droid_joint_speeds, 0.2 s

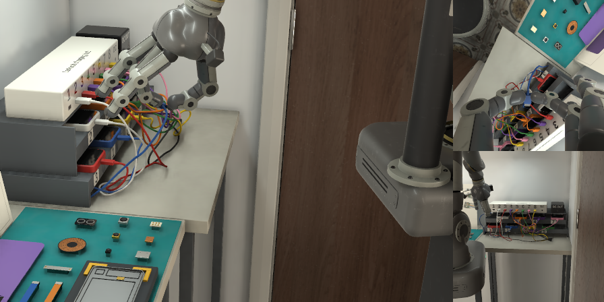R joints -60 7 22 118 -24 42 -25, 169 510 1020, 14 31 -94, -28 92 27, 8, tips 0 -17 158, 30 96 176, 0 14 160, -30 95 176. Torso joints 708. Base. Camera -944 607 1415, 90 -17 -39, -17 -99 4

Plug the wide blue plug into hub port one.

[0.20, 0.23, 0.13, -0.27, 0.15, 0.12, -1.20, 1.00, 0.000, 0.000, 0.000, 0.000, 0.000, 0.000, 0.000, 0.000, 0.000, 0.000, 0.000, 0.000, 0.000, 0.000, 0.000, 0.00]
